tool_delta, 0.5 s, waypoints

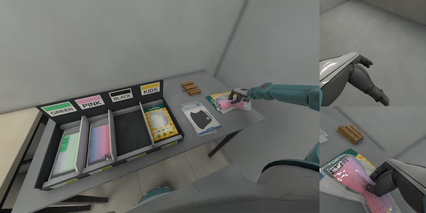R 497 523 521, -2 100 9, -16 -9 98, 6, tips 15 34 123, 21 54 125, 4 56 125. L -332 -197 -40, 19 -24 95, 96 24 -13, 96, tips 15 12 123, 21 -106 124, 4 -106 125. Base. Head -20 48. Camera 555, 0 74 67, 100 0 0

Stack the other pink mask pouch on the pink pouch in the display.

R500505440507500500499t500499501i500499500m500499499 L500500500500500500500 B500501500 E500500
